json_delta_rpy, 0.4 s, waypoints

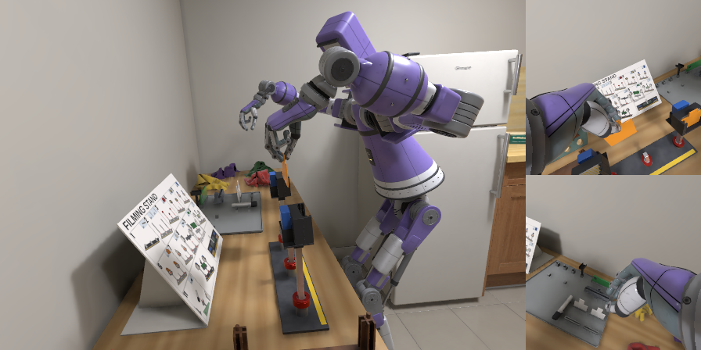R 528 -292 1161, 0 25 -97, 100 0 -1, 12, tips 15 34 124, 23 61 126, 6 60 125, -10 41 66. L 453 471 1159, 2 -26 -96, -100 6 -4, 0, tips 15 -40 124, 23 -54 125, 6 -53 126, -10 -43 56. Base. Camera 527 1127 1283, -3 -97 -25, -100 5 -6

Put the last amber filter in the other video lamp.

{"right": {"thumb": {"thumb_x": 0.0, "thumb_y": 0.1, "thumb_z": 0.0}, "index": {"index_x": 0.0, "index_y": 0.3, "index_z": 0.0}, "middle": {"middle_x": 0.0, "middle_y": -0.1, "middle_z": 0.0}, "ring": {"ring_x": 0.0, "ring_y": 0.0, "ring_z": -0.6}}, "left": {"position": {"x": -12.8, "y": 100.9, "z": -8.4}, "rotation": {"roll": 0.3, "pitch": 0.6, "yaw": -0.4}, "thumb": {"thumb_x": 0.8, "thumb_y": -12.8, "thumb_z": -4.5}, "index": {"index_x": -1.2, "index_y": 5.9, "index_z": -2.4}, "middle": {"middle_x": -0.6, "middle_y": 6.6, "middle_z": -3.1}, "ring": {"ring_x": 0.0, "ring_y": -0.1, "ring_z": 0.0}}, "base": {"forward": 0.0, "left": 0.1, "turn_left": 0.0}}
